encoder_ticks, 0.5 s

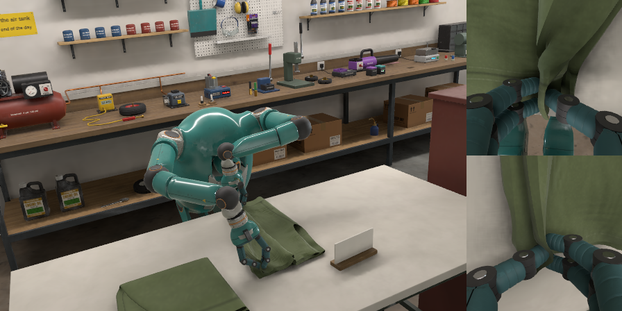R joints 100 57 -66 62 92 -68 -53, 711 -233 29, 29 24 -93, 15 94 29, 0, tips 0 -4 141, 12 7 145, -12 6 144. L joints 123 23 -83 112 -84 85 19, 311 -73 27, 0 9 -100, -9 -99 -9, 0, tips 0 8 142, 12 -10 145, -12 -9 145. Torso joints 388. Base. Camera 1663 -829 781, -82 46 -33, 51 85 -8
3181,2698,1296,2754,3098,1272,1444,0,0,-4,141,12,7,145,-12,6,144,3449,2312,1098,3317,1093,3009,2262,0,0,8,142,12,-10,145,-12,-9,145,388,0,0,2048

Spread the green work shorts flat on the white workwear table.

3178,2698,1299,2749,3102,1272,1440,0,0,16,129,12,-11,135,-12,-11,135,3450,2301,1097,3304,1095,3013,2260,0,0,-14,129,12,10,136,-12,11,135,388,0,0,2048
